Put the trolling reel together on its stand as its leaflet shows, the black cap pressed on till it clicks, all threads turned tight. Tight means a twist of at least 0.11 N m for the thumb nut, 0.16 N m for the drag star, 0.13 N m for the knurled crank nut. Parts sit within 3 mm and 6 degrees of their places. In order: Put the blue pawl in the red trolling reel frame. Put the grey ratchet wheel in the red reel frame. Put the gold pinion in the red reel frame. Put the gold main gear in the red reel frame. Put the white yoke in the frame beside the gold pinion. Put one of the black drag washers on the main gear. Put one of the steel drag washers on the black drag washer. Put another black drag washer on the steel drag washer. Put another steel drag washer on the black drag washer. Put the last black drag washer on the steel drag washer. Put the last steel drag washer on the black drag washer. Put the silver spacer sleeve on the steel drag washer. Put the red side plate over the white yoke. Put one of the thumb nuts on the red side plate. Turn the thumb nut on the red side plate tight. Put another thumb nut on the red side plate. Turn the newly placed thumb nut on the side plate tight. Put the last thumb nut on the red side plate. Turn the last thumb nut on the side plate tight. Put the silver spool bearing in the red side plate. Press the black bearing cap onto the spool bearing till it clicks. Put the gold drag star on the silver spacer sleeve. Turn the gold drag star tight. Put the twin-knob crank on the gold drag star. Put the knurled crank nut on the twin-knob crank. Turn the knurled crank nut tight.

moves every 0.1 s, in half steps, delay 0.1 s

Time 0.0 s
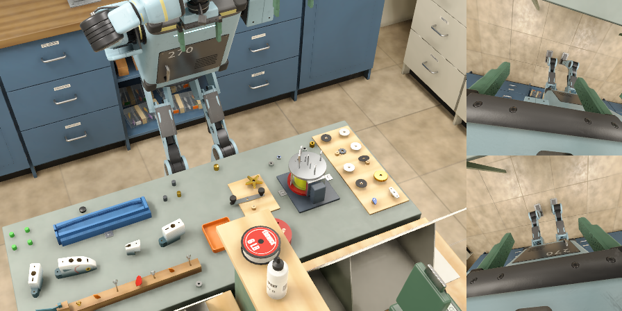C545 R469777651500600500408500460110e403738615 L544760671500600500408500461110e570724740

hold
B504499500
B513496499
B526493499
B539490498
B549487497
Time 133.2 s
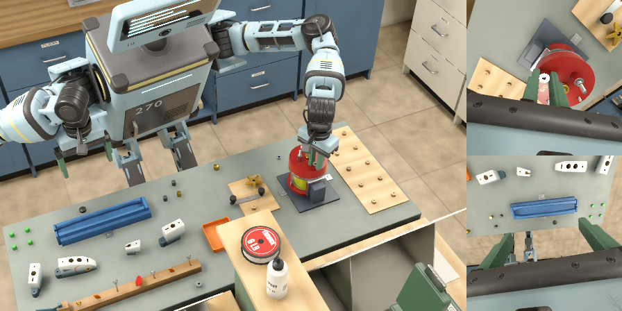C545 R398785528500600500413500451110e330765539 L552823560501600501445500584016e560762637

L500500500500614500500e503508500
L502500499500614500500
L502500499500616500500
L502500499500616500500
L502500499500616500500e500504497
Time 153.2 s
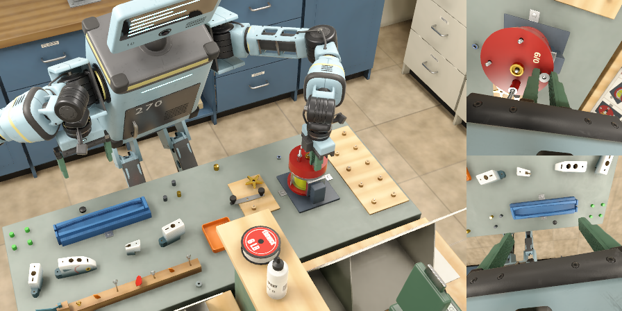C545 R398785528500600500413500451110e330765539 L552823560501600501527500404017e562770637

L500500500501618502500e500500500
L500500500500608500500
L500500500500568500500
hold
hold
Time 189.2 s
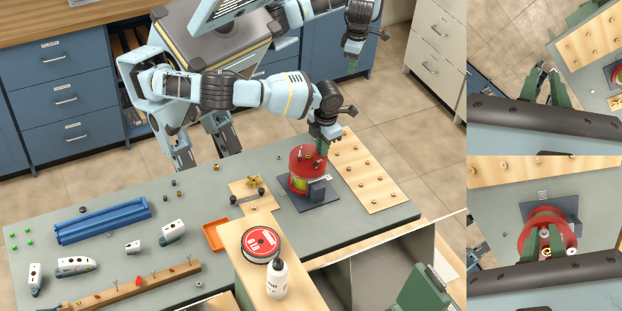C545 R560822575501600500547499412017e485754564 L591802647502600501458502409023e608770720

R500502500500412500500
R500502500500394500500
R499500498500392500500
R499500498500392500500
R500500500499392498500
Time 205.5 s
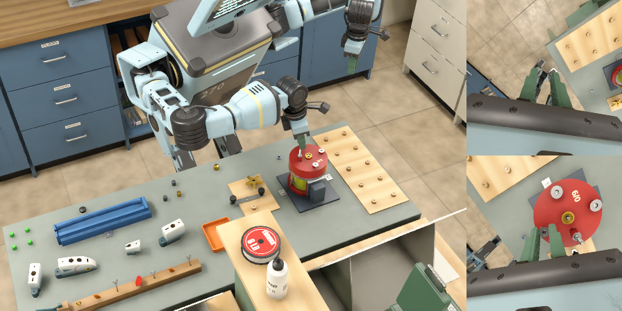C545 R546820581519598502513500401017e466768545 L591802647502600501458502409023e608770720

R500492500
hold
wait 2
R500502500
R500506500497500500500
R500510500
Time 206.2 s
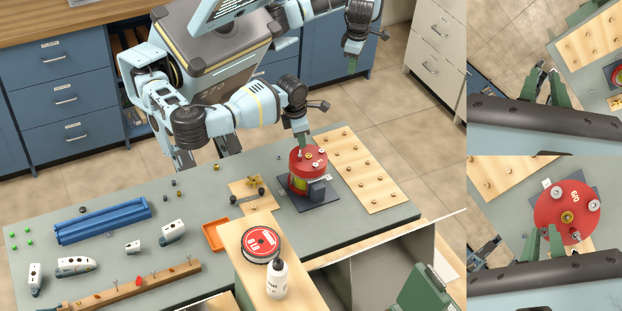C545 R546819581519598502513499401017e466768545 L591802647502600501458502409023e608770720

R498510501
R500512500
R500512500
R500508500
hold
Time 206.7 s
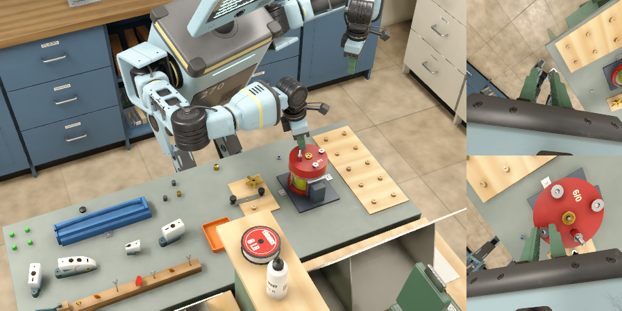C545 R546822581519598501513499401017e466769545 L591802647502600501458502409023e608770720

hold
R500504500500500500510
R500504500500500500506
hold
hold
R500498500499500506500
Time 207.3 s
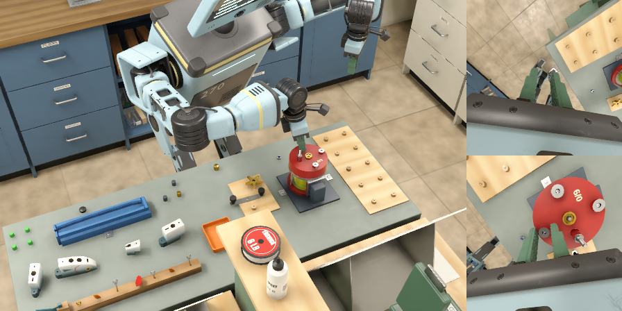C545 R546822581519598501513499401023e466769545 L591802647502600501458502409023e608770720

R500498500497500515500
R500498500496500524500
R500500500498500525500
R501500502498500520500
R500500500
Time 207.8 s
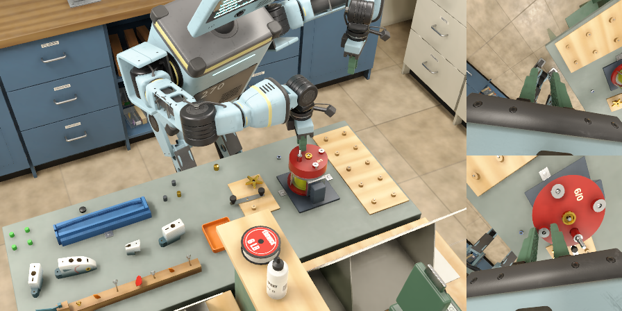C545 R546822581502600500513500401023e474768550 L591802647502600501458502409023e608770720

hold
hold
hold
hold
R502500499500500500477
hold
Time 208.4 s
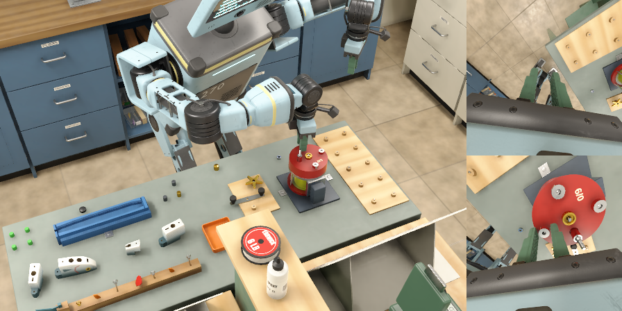C545 R546822581500600499513499401023e475768550 L591802647502600501458502409023e608770720

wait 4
R502502499
hold
hold
R500502500500548500500
R500502500500596500500e500486503
R500502500500610500500
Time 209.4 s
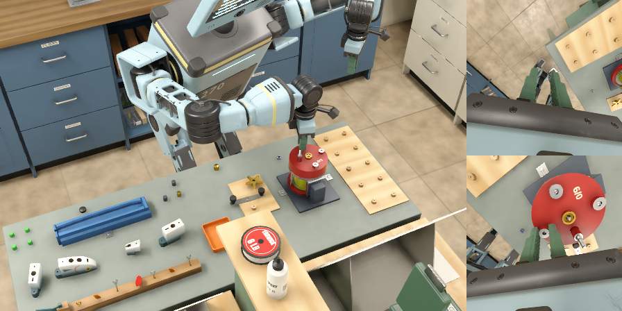C545 R546822581500600499498499400017e475767550 L591802647502600501458502409023e608770720

R500502500500612500500e499482506
R500504500500612500500
R500504500500612500500
R500504500500612500500e498478507
R500504500500614500500
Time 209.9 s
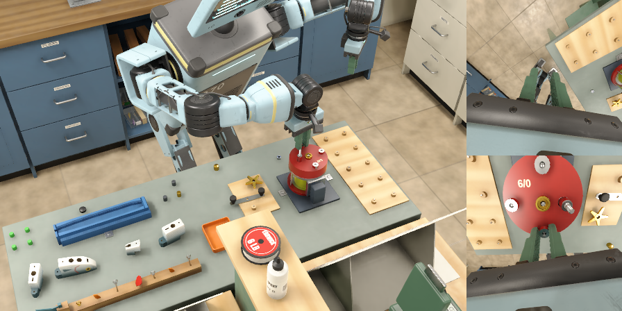C545 R546822581500600499407500464017e474761552 L591802647502600501458502409023e608770720

R500504500500614500500
R500504500500612500500e499478508
R500504500500612500500
R498504501500612500500
R498504501500612500500e500474513
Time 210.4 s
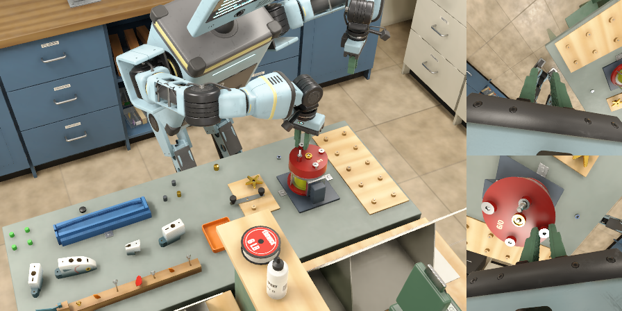C545 R546822581500600500425500566017e474755554 L591802647502600501458502409023e608770720

R498504501500612500500
R500504500500612500500
R500504500498612501500
R498504501498614501500e503468523
R498506501498614501500
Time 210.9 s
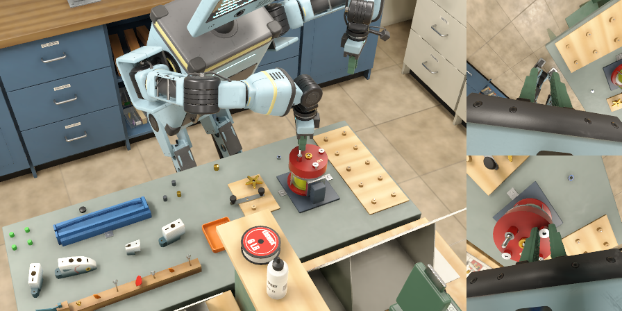C545 R546822581500600500522500597017e474748559 L591802647502600501458502409023e608770720

R498506501498612501500
R498506501498612501500
R498506501498612501500e507468531
R497506500498612501500
R497506500498612501500
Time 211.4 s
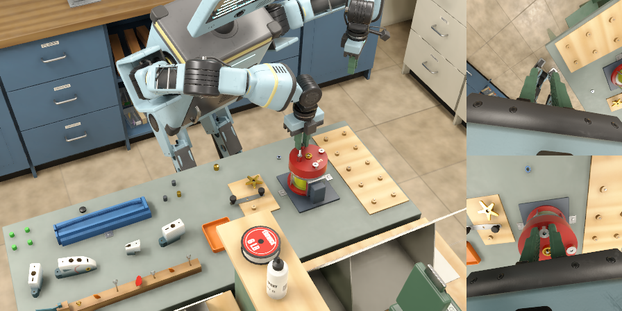C545 R546822581501600500597499526017e475739566 L591802647502600501458502409023e608770720

R496506501500612503500e509470539
R496506501500612503500
R496508501500604503500
R496506501500566503500
hold
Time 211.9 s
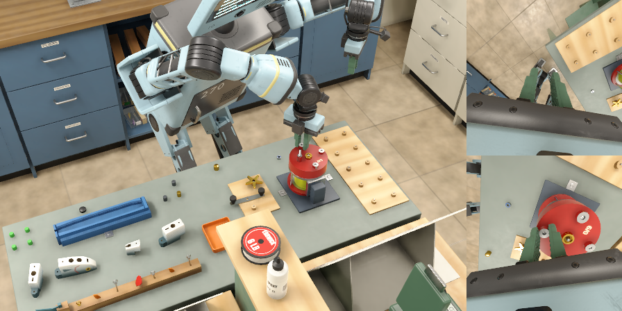C545 R546822581502600500573499432017e477732575 L591802648502600501458502409023e608770720

R496506501500502503500
hold
R500500500500500500500
hold
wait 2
R498504501500448503510e494540448
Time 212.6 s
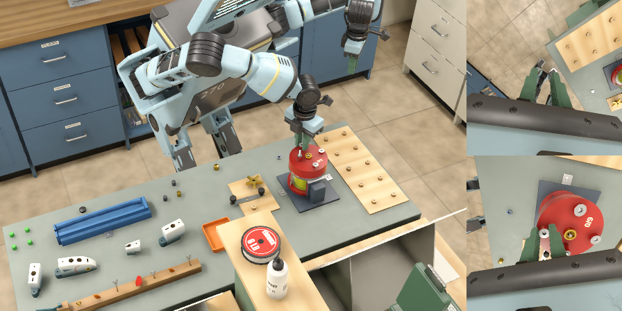C545 R546822581501600500570499428017e477732575 L591802647502600501458502409023e608770720

R498506501498398501506e486570413
R499504498500384500500
R500500497500384500500
R501500502500384500500
R501500502500384500500
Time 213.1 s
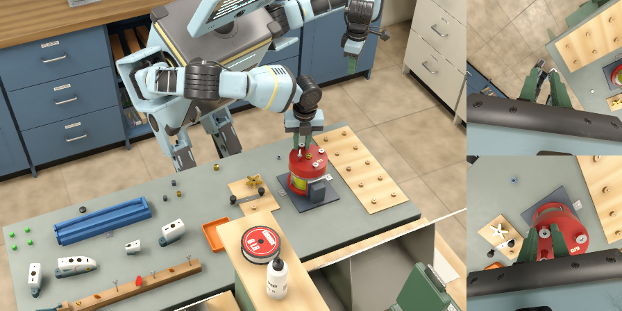C545 R546823580500600499599500514023e475744562 L591802647502600501458502409023e608770720

R500500500500384500500
R500500500500384500500
R500500500499384498500
R501500502499384498500
R502500499500384500500e497522487
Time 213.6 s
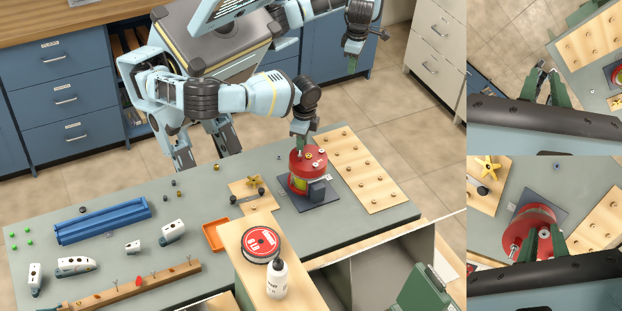C545 R546823581502600499520501598023e474755555 L591802647502600501458502409023e608770720

R502500499500384500500
R500500500500384500500
R500502500498384501500
R500500500498384501500
R500500500500384500500e501516494
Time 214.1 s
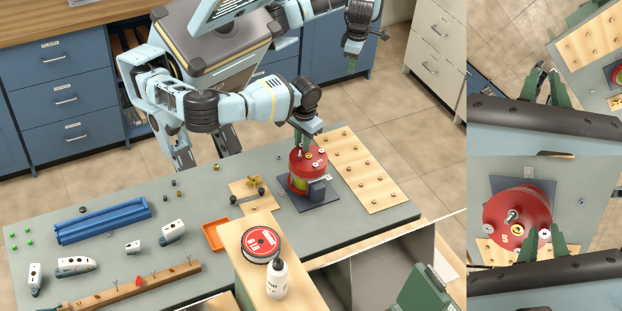C545 R546823581501600500421501561023e474762552 L591802647502600501458502409023e608770720

R500500500500384500500
R500500500500384500500
R500500500500384500500
R500500500497384500500
R500500500497384500500
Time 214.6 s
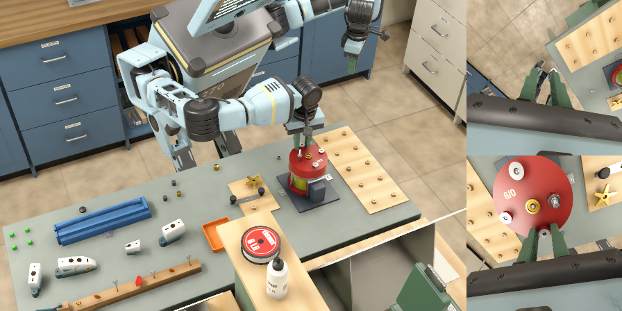C545 R546823581501600500410501456023e474767550 L591802647502600501458502409023e608770720

R500500500500384500500e502508499
R500500500500384500500
R500500500497400500477
R500502500498482501500
R500500500501570502500
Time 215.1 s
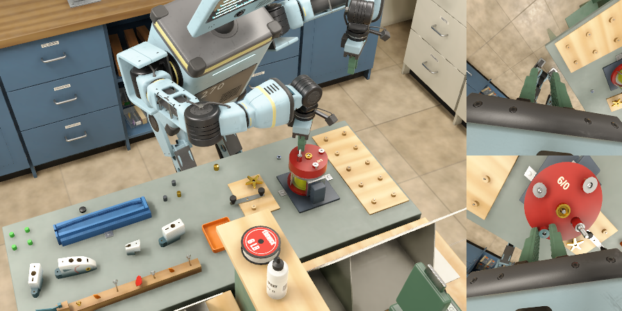C545 R546823581500600500469500405017e475769550 L591802647502600501458502409023e608770720

R500500500502608499500
R500500500502614499500e498482501
R500500500503614500500
R501500502503616500500
R501500502502614499500e499480506
